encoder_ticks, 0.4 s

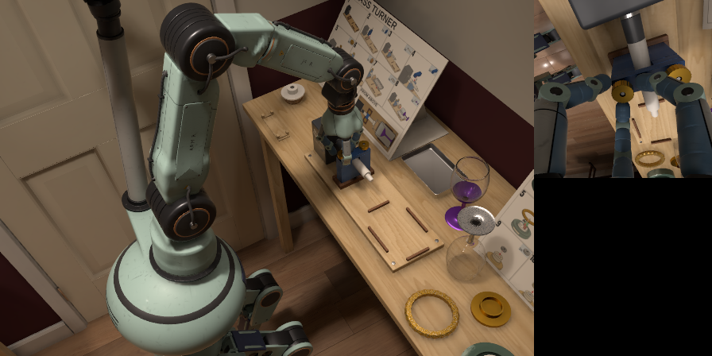R joints -4 3 118 -1 48 52, 369 29 124, 0 0 -100, 67 -74 0, 31, tips 0 -23 147, 20 12 146, -20 11 147. Torso joints 178. Base. Camera -72 -762 1101, 19 63 -75, 90 -42 -13
1999,2081,3393,2038,2595,2645,31,0,-23,147,20,12,146,-20,11,147,178,0,0,2048

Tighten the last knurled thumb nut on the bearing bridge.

1998,2081,3393,2036,2597,2066,30,0,-23,147,21,12,146,-20,12,147,178,0,0,2048
